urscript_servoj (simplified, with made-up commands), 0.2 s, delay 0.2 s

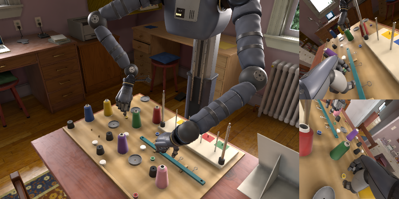R joints 63 39 -137 106 163 51 -70, 365 -174 53, 4 -7 -100, 90 44 1, 19, tips 15 23 124, 15 71 125, 6 44 74, -10 40 66, -22 39 60. L joints 33 30 -51 60 87 -68 -83, 473 187 66, -13 0 -99, 2 100 0, 18, tips 15 -24 124, 15 -70 125, 6 -44 74, -10 -40 66, -21 -39 60. Torso joints 872. Base. Camera 1048 582 746, -65 -56 -52, -65 76 -1
right: servoj([1.0987, 0.6811, -2.3955, 1.8462, 2.8469, 0.8874, -1.2169])
right: rq_move(204)
right: set_thumb([0.015, 0.023, 0.124])
right: set_index([0.015, 0.071, 0.125])
right: set_middle([0.006, 0.044, 0.074])
right: set_ring([-0.010, 0.040, 0.066])
right: set_little([-0.022, 0.039, 0.060])
left: servoj([0.5750, 0.5268, -0.8847, 1.0528, 1.5265, -1.1861, -1.4450])
left: rq_move(207)
left: set_thumb([0.015, -0.024, 0.124])
left: set_index([0.015, -0.070, 0.125])
left: set_middle([0.006, -0.044, 0.074])
left: set_ring([-0.010, -0.040, 0.066])
left: set_little([-0.021, -0.039, 0.060])
set_torso([0.872])
set_base([0.000, 0.000, 0.0000])

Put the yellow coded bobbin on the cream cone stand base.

right: servoj([1.0716, 0.7329, -2.3324, 1.8310, 2.8468, 0.7992, -1.1888])
right: rq_move(224)
right: set_thumb([0.015, 0.030, 0.123])
right: set_index([0.016, 0.065, 0.124])
right: set_middle([0.006, 0.044, 0.072])
right: set_ring([-0.010, 0.040, 0.064])
right: set_little([-0.021, 0.040, 0.059])
left: servoj([0.5748, 0.5259, -0.8842, 1.0495, 1.5276, -1.1859, -1.4484])
left: set_thumb([0.015, -0.024, 0.125])
left: set_little([-0.021, -0.039, 0.059])
set_base([0.000, 0.000, -0.0004])
